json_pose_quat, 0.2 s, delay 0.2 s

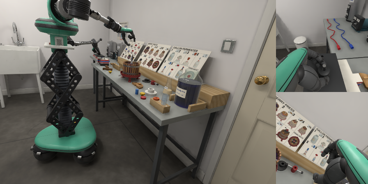R 466 -257 1147, 51 0 -86, 86 0 51, 32, tips 15 14 124, 15 79 125, 6 44 74, -10 40 66, -22 39 59. L 466 667 935, 54 16 -82, 23 -97 -4, 26, tips 15 -27 124, 23 -68 125, 6 -68 124, -10 -43 56, -22 -42 51. Base. Camera -77 -1330 1184, 49 80 -35, 87 -49 10
{"right": {"position": [0.466, -0.257, 1.147], "rotation": [0.185, 0.683, 0.682, 0.187], "gripper": 0.032, "thumb": [0.015, 0.014, 0.124], "index": [0.015, 0.079, 0.125], "middle": [0.006, 0.044, 0.074], "ring": [-0.010, 0.040, 0.066], "little": [-0.022, 0.039, 0.059]}, "left": {"position": [0.466, 0.667, 0.935], "rotation": [0.052, -0.949, -0.106, -0.292], "gripper": 0.026, "thumb": [0.015, -0.027, 0.124], "index": [0.023, -0.068, 0.125], "middle": [0.006, -0.068, 0.124], "ring": [-0.010, -0.043, 0.056], "little": [-0.022, -0.042, 0.051]}, "base": [0.000, 0.000, 0.000]}

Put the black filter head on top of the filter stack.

{"right": {"position": [0.466, -0.258, 1.147], "index": [0.015, 0.080, 0.125], "little": [-0.021, 0.039, 0.059]}, "left": {"position": [0.516, 0.666, 0.925], "rotation": [0.053, -0.942, -0.104, -0.313], "gripper": 0.011, "thumb": [0.019, -0.062, 0.109], "index": [0.022, -0.048, 0.118], "middle": [0.005, -0.053, 0.118], "ring": [-0.011, -0.043, 0.056], "little": [-0.022, -0.042, 0.050]}}
